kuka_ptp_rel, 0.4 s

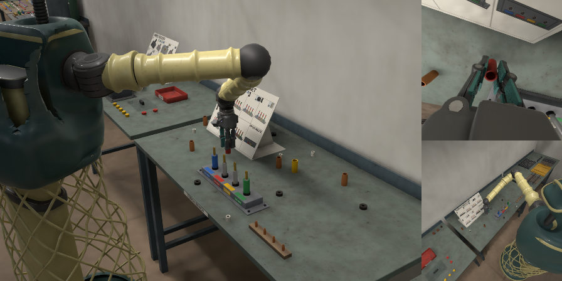R joints 101 61 49 114 81 59 -102, 620 -352 72, 0 0 -100, -40 -91 0, 22. Torso joints 827. Base. Camera -858 -1429 957, 71 56 -43, 60 -80 -5

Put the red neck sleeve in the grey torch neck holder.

PTP_REL {A1 7.47, A2 3.38, A3 1.94, A4 3.82, A5 5.10, A6 7.32, A7 -1.96}
GRIP(12.8)
SET_torso({t1 -1.2})
